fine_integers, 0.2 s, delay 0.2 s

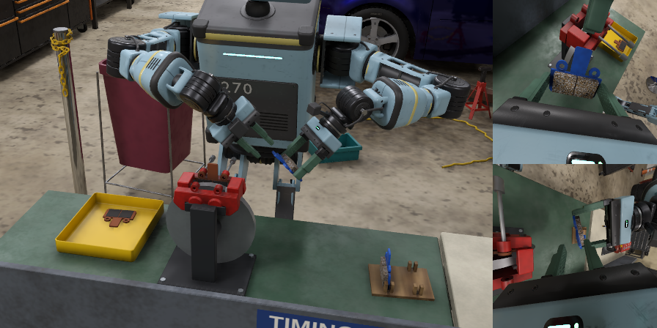R 502 90 339, -29 64 -71, -30 65 70, 34. L 470 162 284, 31 -64 -70, -90 -44 0, 90. Base. Camera 1724 270 932, -87 -15 -46, -19 98 2
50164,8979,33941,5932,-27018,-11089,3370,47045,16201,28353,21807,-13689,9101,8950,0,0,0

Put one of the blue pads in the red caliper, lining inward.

49754,10076,33334,5920,-27063,-11157,3370,47025,16220,28407,21798,-13683,9115,7962,9,3,-1
